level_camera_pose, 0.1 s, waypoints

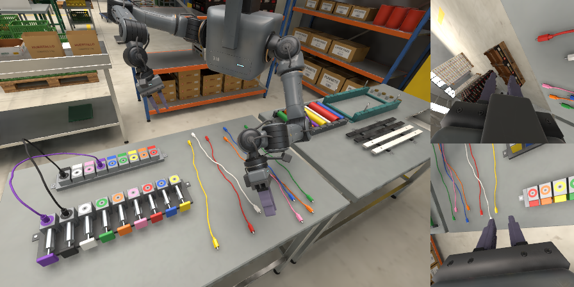R -191 451 735, 37 92 -9, -86 31 -40, 28. L 197 519 324, 33 66 -67, 37 56 74, 28. Base. Camera 678, 5 65 76, 100 -7 0
R452613434537592491414531460028 L549630331533566433537556574028 B500500500

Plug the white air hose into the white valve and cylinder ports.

R466618441522597511413524457028 L549632339537563432560539569028
